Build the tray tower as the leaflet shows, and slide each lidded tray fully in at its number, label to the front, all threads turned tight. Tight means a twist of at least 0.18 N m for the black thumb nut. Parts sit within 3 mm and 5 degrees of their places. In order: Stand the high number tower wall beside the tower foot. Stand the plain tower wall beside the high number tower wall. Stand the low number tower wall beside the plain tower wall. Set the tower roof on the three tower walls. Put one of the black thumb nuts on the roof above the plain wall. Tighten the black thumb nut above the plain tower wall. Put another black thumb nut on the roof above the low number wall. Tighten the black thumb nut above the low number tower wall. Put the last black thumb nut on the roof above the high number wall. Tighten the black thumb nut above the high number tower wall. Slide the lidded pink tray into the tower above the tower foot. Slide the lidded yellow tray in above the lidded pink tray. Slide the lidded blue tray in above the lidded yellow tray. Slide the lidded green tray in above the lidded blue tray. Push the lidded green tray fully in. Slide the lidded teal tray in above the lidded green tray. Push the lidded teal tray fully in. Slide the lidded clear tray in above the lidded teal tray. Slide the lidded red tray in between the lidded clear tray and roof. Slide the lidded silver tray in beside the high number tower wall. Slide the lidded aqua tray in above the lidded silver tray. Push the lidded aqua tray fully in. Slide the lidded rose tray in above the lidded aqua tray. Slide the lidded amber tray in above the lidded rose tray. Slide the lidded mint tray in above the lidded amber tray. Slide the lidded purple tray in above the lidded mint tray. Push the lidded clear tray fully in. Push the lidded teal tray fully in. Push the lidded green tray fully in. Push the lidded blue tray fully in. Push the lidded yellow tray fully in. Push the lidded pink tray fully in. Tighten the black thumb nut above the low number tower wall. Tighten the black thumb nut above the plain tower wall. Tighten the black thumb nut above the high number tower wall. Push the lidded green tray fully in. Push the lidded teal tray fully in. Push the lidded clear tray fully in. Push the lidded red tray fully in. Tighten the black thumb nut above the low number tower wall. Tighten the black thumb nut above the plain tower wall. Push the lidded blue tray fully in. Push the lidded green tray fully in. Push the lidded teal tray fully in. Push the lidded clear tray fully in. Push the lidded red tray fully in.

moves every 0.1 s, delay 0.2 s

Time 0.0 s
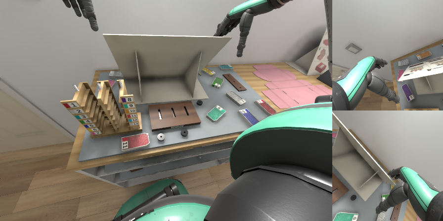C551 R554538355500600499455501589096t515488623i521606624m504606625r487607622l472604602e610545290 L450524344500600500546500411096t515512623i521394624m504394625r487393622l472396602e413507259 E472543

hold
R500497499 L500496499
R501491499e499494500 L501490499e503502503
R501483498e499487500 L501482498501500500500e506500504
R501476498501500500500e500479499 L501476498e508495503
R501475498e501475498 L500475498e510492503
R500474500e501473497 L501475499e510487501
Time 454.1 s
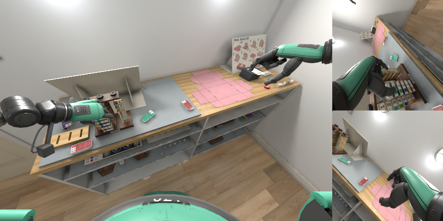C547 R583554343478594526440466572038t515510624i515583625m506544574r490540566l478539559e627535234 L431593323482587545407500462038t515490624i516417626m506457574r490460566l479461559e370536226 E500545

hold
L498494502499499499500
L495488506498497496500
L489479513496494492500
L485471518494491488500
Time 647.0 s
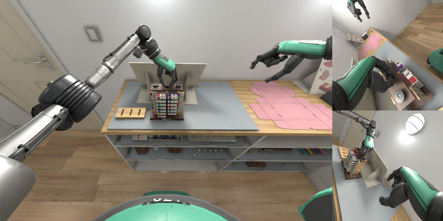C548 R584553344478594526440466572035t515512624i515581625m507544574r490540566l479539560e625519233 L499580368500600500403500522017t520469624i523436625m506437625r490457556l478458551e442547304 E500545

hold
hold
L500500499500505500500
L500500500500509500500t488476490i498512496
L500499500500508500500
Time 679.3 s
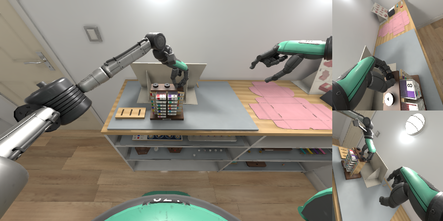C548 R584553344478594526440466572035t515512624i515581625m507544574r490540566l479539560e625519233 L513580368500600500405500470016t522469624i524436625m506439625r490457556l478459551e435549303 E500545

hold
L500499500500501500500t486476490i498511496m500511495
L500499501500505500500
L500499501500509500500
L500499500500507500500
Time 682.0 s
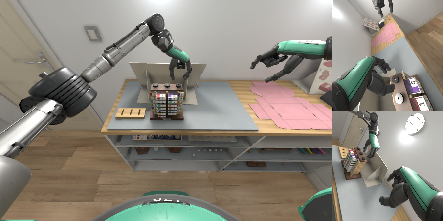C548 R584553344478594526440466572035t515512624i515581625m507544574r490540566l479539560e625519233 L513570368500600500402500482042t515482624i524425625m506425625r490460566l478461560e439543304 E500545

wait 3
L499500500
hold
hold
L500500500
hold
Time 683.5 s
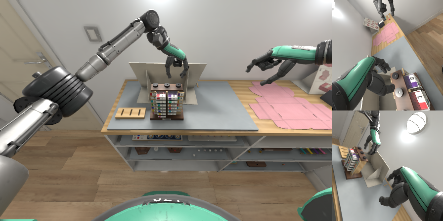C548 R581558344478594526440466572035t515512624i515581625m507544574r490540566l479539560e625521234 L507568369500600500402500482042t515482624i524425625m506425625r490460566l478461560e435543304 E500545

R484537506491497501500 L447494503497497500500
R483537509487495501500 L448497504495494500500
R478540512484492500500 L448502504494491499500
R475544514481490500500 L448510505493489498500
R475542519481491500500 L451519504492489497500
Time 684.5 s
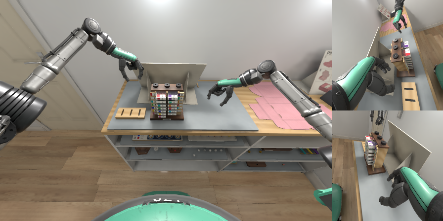C548 R559599359477594476424498565035t515512624i515581625m507544574r490540566l479539560e601566278 L454577372509598483411500455042t515482624i524425625m506425625r490460566l478461560e406549293 E500545

R500501524501500500500 L474542501494489496500
R501500515 L479536501495491497500
R501500507 L485526501496494498500
R501500502 L491516501498496499500
R502500500500501500500 L496507501
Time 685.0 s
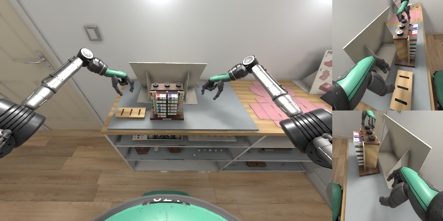C548 R557601372478594473423500564035t515512624i515581625m507544574r490540566l479539560e591561289 L442597373519595475420500440042t515482624i524425625m506425625r490460566l478461560e404556290 E500545

L499502500500499500500
hold
R500499500
hold
hold
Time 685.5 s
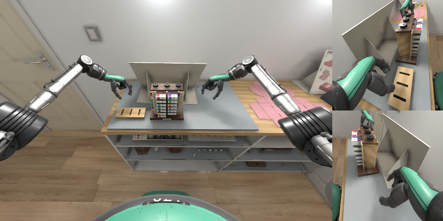C548 R557602373478594474423500564035t515512624i515581625m507544574r490540566l479539560e590561289 L439602373521594474423500436042t515482624i524425625m506425625r490460566l478461560e404557290 E500545

hold
L501498499
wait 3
Lt500501500i500498500m500501500
Lt500507501i499491502m499509497
Lt500518501i496480501m499523480
Lt500526499i495477499m500529461
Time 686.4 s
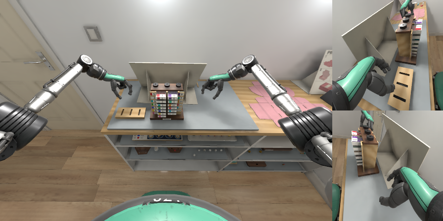C548 R557601373478594474423500564035t515512624i515581625m507544574r490540566l479539560e590561289 L439601373521594474423500436042t515482624i524424625m506425625r490460566l478461560e404557289 E500545

Lt500523498i494480497m501521455
L500500500i495488497m501508471
hold
Lm500500496
Lt500501500
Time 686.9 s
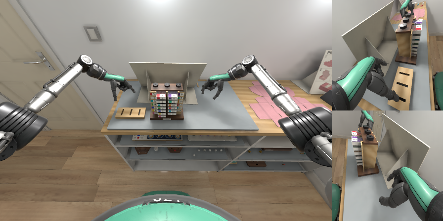C548 R557601373478594474423500564035t515512624i515581625m507544574r490540566l479539560e590561289 L439601373521594474423500436070t515510624i517395624m506456578r490460566l478461560e404557290 E500545

L500499498i499501500
L500499494502501501500
L500500488504503503500t500498501i500501501
L501500480506504505500t500497501i500502501
L503500471509506507500t500494501i500507501e470502471
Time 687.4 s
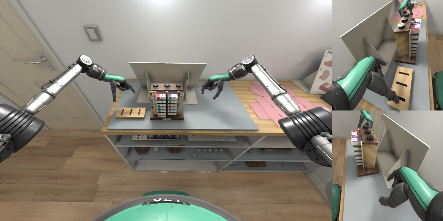C548 R557602373478594474423500564035t515512624i515581625m507544574r490540566l479539560e590561289 L439601371520595476422500437072t515512623i515395624m506456574r490460566l478461560e403558288 E500545

L507499464512508508500i500505501e466498465
L515500460514509509500t500494500i500506500
L524502459516510509500t500495500i500505500
L533502461517511509500t500490500i500506500
L540503463518511509500t500494500i500506500
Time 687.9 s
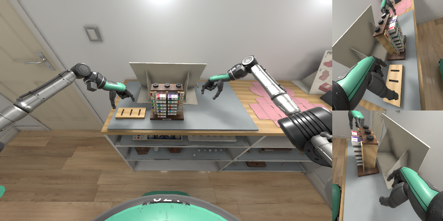C548 R557602373478594474423500564035t515512624i515581625m507544574r490540566l479539560e590561289 L445602353501600498414500450058t515503624i515404625m506456574r490460566l478461560e385558270 E500545

L545504465520512509500t500495500i500506500
L547505467521512508500t500495500i500506500
L549505470521512507500t500495500i500506500
L550504474521512506500t500495500i500505500
L549504478521512505500t500498500
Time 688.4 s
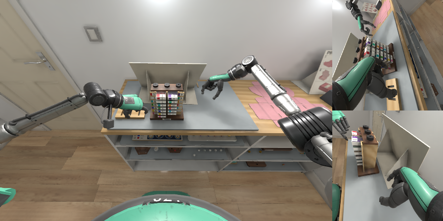C548 R557602373478594474423500564035t515512624i515581625m507544574r490540566l479539560e590561289 L465604338489594532406500467046t515495624i515413625m506456574r490460566l478461560e382559264 E500545

L549505482522512504500t501489500i501511500m500500498r500500499l501500498
L545505492523511503500t500499500i500503500m500501500r499500500l501500500
L539504506523511503500t500499500i500498500m500500501
L528504518522511502500m500500501r500500501
L517504527519510501500t500501500
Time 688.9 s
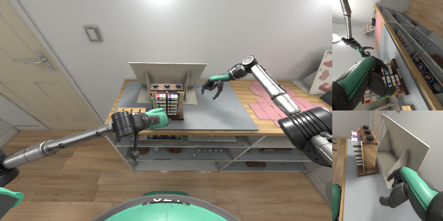C548 R557602373478594474423500564035t515512624i515581625m507544574r490540566l479539560e590561289 L493606332493570571400500491035t515488624i515420625m506457574r490460566l479461559e393575268 E500545

L507503528515508501500
L501501522511505500500
L499500513506503500500
L499500505
L499499502501500500500
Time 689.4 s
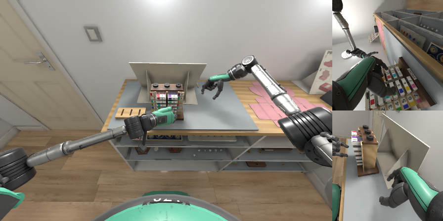C548 R557602373478594474423500564035t515512624i515581625m507544574r490540566l479539560e590561289 L498607343502551586400500503038t515489624i515416625m506456574r490460566l479461560e397577269 E500545

hold
hold
L500501506
L500501512500499500500
L500500513
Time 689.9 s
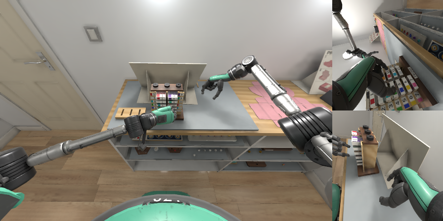C548 R557602373478594474423500564035t515512624i515581625m507544574r490540566l479539560e590561289 L498607344503550587400500503038t515489624i515416625m506456574r490460566l479461560e397577269 E500545

L500500510
L500500508
L500499506
hold
L499500504
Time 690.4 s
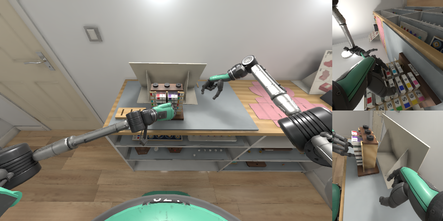C548 R557602373478594474423500564035t515512624i515581625m507544574r490540566l479539560e590561289 L498607350502550587400500503038t516490624i515416625m506456574r490460566l479461560e398577272 E500545

Lt498500500
hold
Lt497500500
hold
hold
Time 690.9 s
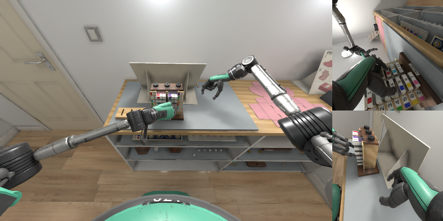C548 R557602373478594474423500564035t515512624i515581625m507544574r490540566l479539560e590561289 L498607351502550587400500502038t516490624i515416625m506456574r490460566l479461560e399577273 E500545

L499501502
L499501501t498500500
L499501501
L499501501
L499500500
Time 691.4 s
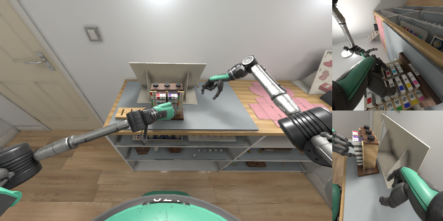C548 R557602373478594474423500564035t515512624i515581625m507544574r490540566l479539560e590561289 L498607350502550587400500502038t515490624i515416625m506456574r490460566l479461560e399577272 E500545

L499500500
L499500500
L500500499
L500499498t498501500
L500498496
L500494495t501500500
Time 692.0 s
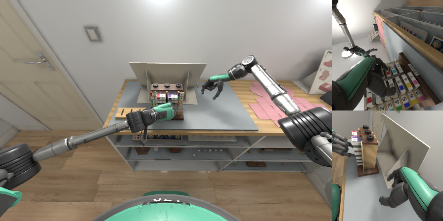C548 R557602373478594474423500564035t515512624i515581625m507544574r490540566l479539560e590561289 L498607350502550587400500502038t514490624i515416625m506456574r490460566l479461560e398577272 E500545

L500489495e496494503
L500487498e497492504
L500488500t501500500e498493504
L500491503
L500497504
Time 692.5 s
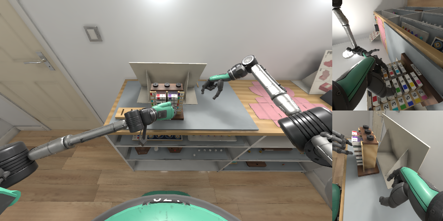C548 R557602373478594474423500564035t515512624i515581625m507544574r490540566l479539560e590561289 L498603348502550587400500502038t514490624i515416625m506456574r490460566l479461560e397575272 E500545

L500499505
L500500504
L500500503
hold
hold
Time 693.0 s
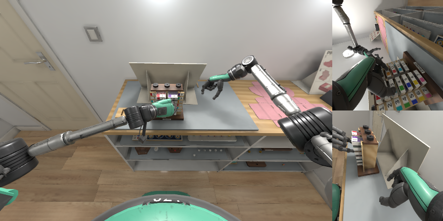C548 R557602373478594474423500564035t515512624i515581625m507544574r490540566l479539560e590561289 L498601350502550587400500502039t515490624i515416625m506456574r490460566l479461560e397573274 E500545

hold
L500500502
L500500503t499500500
hold
L499501502
Lt498499500
L499501501
L500501500
hold
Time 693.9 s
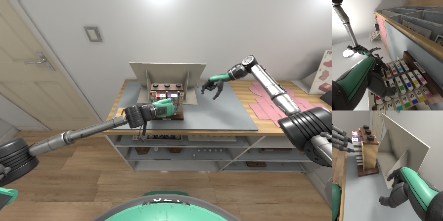C548 R557602373478594474423500564035t515512624i515581625m507544574r490540566l479539560e590561289 L498601350502550587400500502039t516490624i515416625m506456574r490460566l479461560e398573274 E500545

L500500500
L500500499
L500499497
L500498496
L500494495t501500500
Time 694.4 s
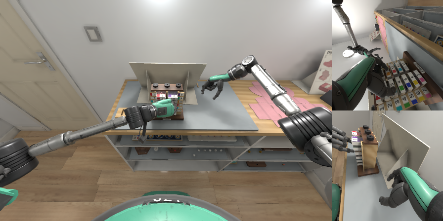C548 R557602373478594474423500564035t515512624i515581625m507544574r490540566l479539560e590561289 L498601350502550587400500502038t514489624i515416625m506456574r490460566l479461560e397574274 E500545

L499490495
L499487498
L500487500
L501492503
L500496505
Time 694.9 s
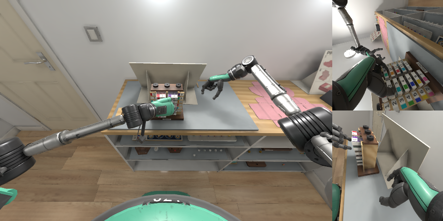C548 R557602373478594474423500564035t515512624i515581625m507544574r490540566l479539560e590561289 L498597348502550587400500502038t515489624i515416625m506456574r490460566l479461560e396572274 E500545

L500499505
L500500504
L500500504
L500499503
Lt500501500
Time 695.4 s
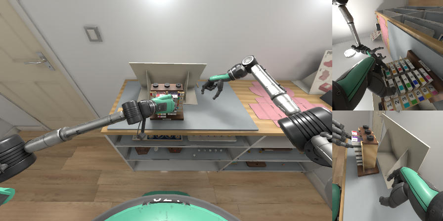C548 R557602373478594474423500564035t515512624i515581625m507544574r490540566l479539560e590561289 L498595350502550587400500502038t515489624i515416625m506456574r490460566l479461560e397571275 E500545

Lt499501500
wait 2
L499500500
hold
L499500499t498500500
L500500499
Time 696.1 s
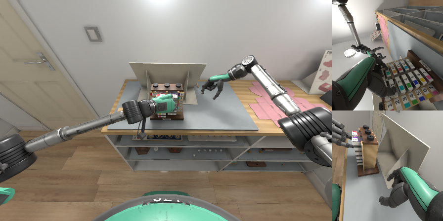C548 R557602373478594474423500564035t515512624i515581625m507544574r490540566l479539560e590561289 L498595350502550587400500502038t516490624i515416625m506456574r490460566l479461560e397571276 E500545

L500500497
L500498495
L500494495
L500489496t501500500
L500487497
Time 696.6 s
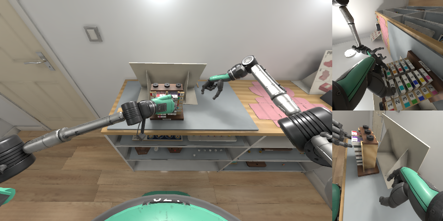C548 R557602373478594474423500564035t515512624i515581625m507544574r490540566l479539560e590561289 L498595349502550587400500502038t514490624i515416625m506456574r490460566l479461560e396571275 E500545

L500488500
L500492503
L501496505
L500499505
L500500504
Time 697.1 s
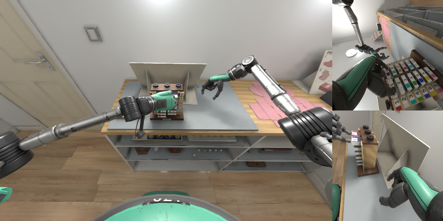C548 R557602373478594474423500564035t515512624i515581625m507544574r490540566l479539560e590561289 L498589349502550587400500502038t515490624i515416625m506456574r490460566l479461560e396569276 E500545

L500500503
L500500503
hold
L500500502t499500500
hold
